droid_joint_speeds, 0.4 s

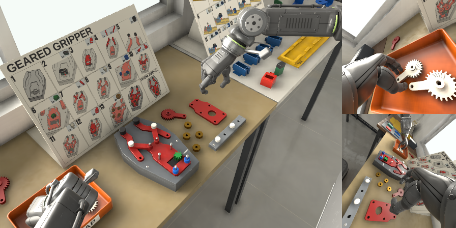R joints 104 74 -104 107 116 -58 -40, 473 -272 138, 0 0 -100, 42 91 0, 27, tips 13 12 95, 13 66 96, 5 37 60, -8 34 53, -18 33 48. L joints 99 39 -123 96 52 -59 96, 597 214 16, 0 0 -100, -94 -35 0, 31, tips 13 -17 104, 20 -60 105, 5 -61 105, -9 -34 53, -19 -34 46. Torso joints 604. Base. Camera 200 315 701, 40 -57 -72, -81 -59 1

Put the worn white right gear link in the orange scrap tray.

[0.01, -0.05, -0.12, 0.14, -0.63, 0.36, 1.10, 0.58, 0.000, -0.021, -0.003, -0.002, 0.022, -0.002, 0.000, 0.000, 0.010, 0.000, 0.000, 0.008, -0.001, -0.002, 0.005, 0.10, 0.04, 0.04, 0.06, 0.09, -0.07, -0.08, 0.83, 0.002, -0.036, -0.005, -0.003, 0.012, -0.003, 0.000, 0.014, -0.003, 0.000, 0.000, -0.005, 0.002, 0.002, 0.004, 0.001, 0.000, 0.000, 0.000]
